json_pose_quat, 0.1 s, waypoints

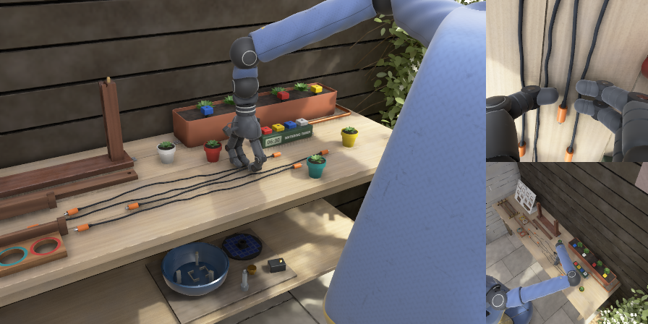R 730 -307 8, -8 2 -100, 98 -17 -8, 23, tips 0 -23 158, 15 22 160, -15 22 160. Base. Camera -83 630 687, 59 -66 -47, -74 -67 2
{"arm": {"position": [0.730, -0.307, 0.008], "rotation": [0.034, -0.766, -0.642, 0.023], "gripper": 0.023, "thumb": [0.000, -0.023, 0.158], "index": [0.015, 0.022, 0.160], "middle": [-0.015, 0.022, 0.160]}, "base": [0.000, 0.000, 0.000]}

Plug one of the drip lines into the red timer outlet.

{"arm": {"position": [0.736, -0.279, 0.007], "rotation": [0.034, -0.765, -0.642, 0.022], "gripper": 0.022, "thumb": [0.000, -0.023, 0.157], "index": [0.015, 0.023, 0.160], "middle": [-0.015, 0.023, 0.161]}, "base": [0.001, 0.000, 0.000]}
